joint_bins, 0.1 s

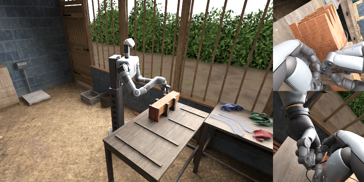R joints 31 19 -43 104 34 -73 -4, 545 39 940, 8 -6 -99, 50 87 -1, 0, tips 17 35 107, 25 53 109, 6 45 63, -14 43 57. L joints 3 12 -10 98 75 -58 51, 539 31 918, -11 -99 4, -83 11 55, 0, tips 15 -41 108, 24 -49 109, 6 -45 63, -14 -43 56. Torso joints 728. Base. Camera 719 -1724 1815, -27 86 -44, 95 30 0

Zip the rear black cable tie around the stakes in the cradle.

128 128 128 127 128 128 128 0 128 128 128 128 128 128 128 128 128 128 128 128 128 128 128 128 128 128 128 0 128 128 128 128 128 128 128 128 128 128 128 128 128 128 128 128
